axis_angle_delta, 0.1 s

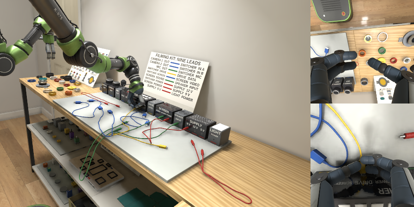R 629 -103 26, 0 0 -100, -4 100 0, 2, tips 0 -10 127, 12 5 129, -12 12 130. L 371 370 230, 0 0 -100, 18 98 0, 20, tips 0 19 130, 12 -18 131, -12 -18 131. Base. Camera -92 -966 447, 67 66 -33, 72 -69 7

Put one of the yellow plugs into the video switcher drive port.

right position: 0.3 0.2 0.2; gripper: 0.0; thumb: 0.0 0.3 -0.1; index: 0.0 -0.1 0.0; middle: 0.0 -0.3 -0.1
left position: 0.0 0.0 0.0; gripper: 2.1; thumb: 0.0 0.0 -0.1; index: 0.0 0.0 0.0; middle: 0.0 0.0 0.0
